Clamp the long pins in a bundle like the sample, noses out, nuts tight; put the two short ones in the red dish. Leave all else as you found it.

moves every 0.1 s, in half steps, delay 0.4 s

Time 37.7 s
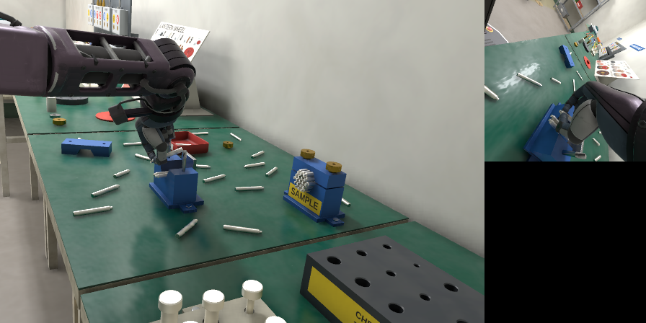C519 R471563421522597514447500585000t515530590i516544591m506538552r492536547l482535543e430515351

Ri500498498m500499503r500499502l501499502
R499500502t500501500m500499503r500499503l501499503
Ri500498499m500499503
Ri500498499m500500503r500499503l500499502
Ri500499499m500500503
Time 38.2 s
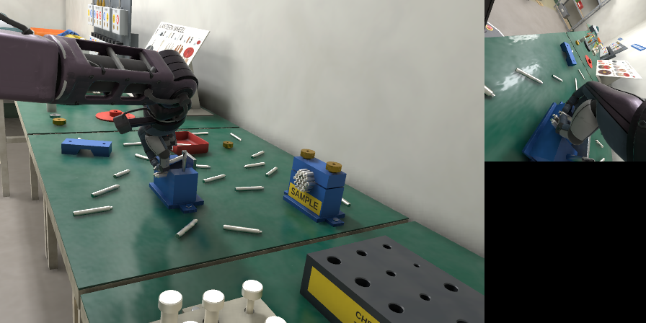C519 R472566422522597514447500585000t514529590i516545592m506538553r491536547l482535543e431516352

Rl500500502
R499500502t500501500i500499500m500500501l501500500
R499502502t500499500i500499500m500500498r500500499l500500499
Rt500497500i500502500m500500498l500500499
Rt500495500i500504500
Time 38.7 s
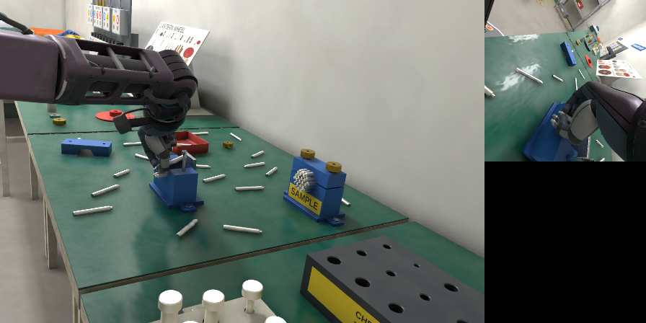C519 R472566422522597514447500585000t514529591i516545592m506537558r491534551l482533546e431516352

R496494501t499492500i499509500m500500501r500500501l500500501
R490480499t499491501m500500503r500500502
R473470510500492500500t499493500m500500504r500501503
R452468530500476500500t500501500m500500504r500500502l501500501
R439478551500458500500t500504500r500500502l501500501
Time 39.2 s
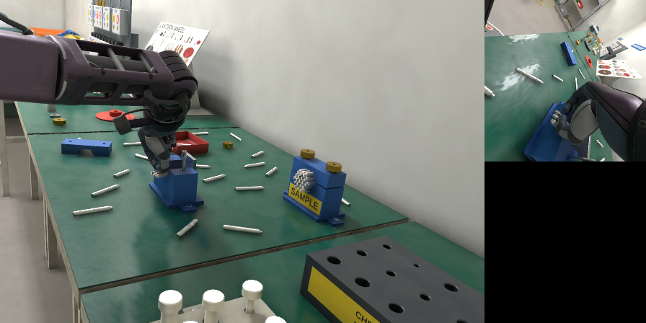C519 R472566423522597514447500585001t515528590i516547592m506536557r491534551l482533546e431516352

R434494564500442500500l501500501e532498544
R437506568500438500500r500500501l500500501e536502556
R444510561500446500500r500500501l500500501e532506555
R457512547500462500500l500500501e523508544
R472512526500480500500l500500501e513506525
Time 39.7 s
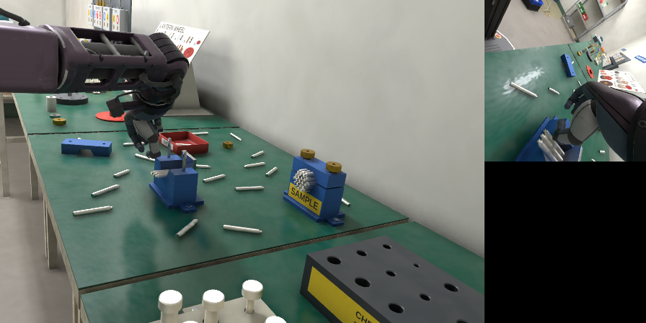C519 R464560427520597517435500576011t514522591i515554592m506536562r491534554l482533548e431515353

R485510514500492500500e506504513
R491506508500496500500e503502505
R496502505
hold
R497502501
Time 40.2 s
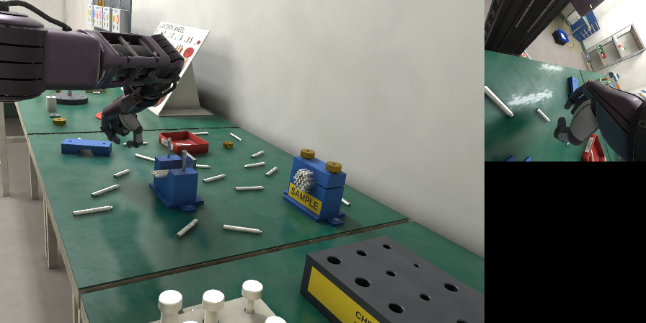C519 R452563441512597523411501546009t514524591i515554592m506536562r491534555l482533549e438516364

hold
hold
hold
R500518500
R500538500
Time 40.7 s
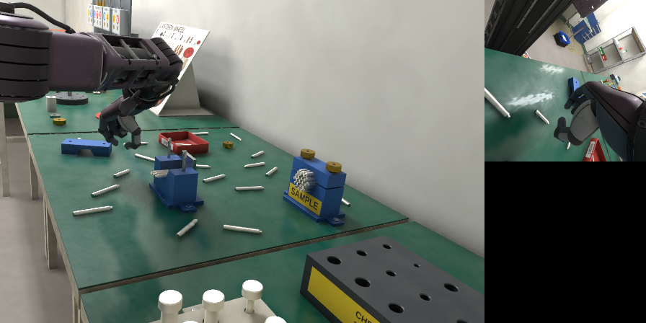C519 R451564442512597523410500544009t514524591i515554592m506536562r491534555l482533550e438516365

R500554500
R499556502500500500500
R497550501
R497536501
R498518499
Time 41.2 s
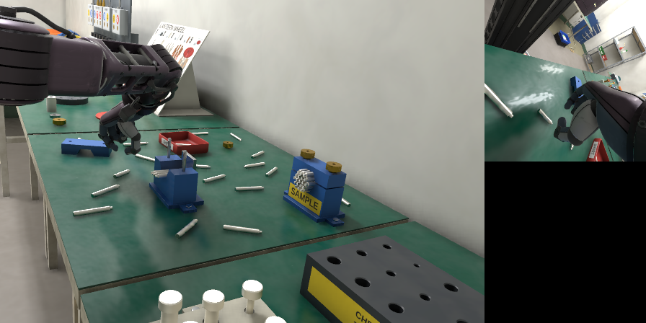C519 R451568441512597523410500544009t514524591i515554592m506536562r491534555l482533550e439517366

hold
hold
Rt500505500i500495501
hold
hold
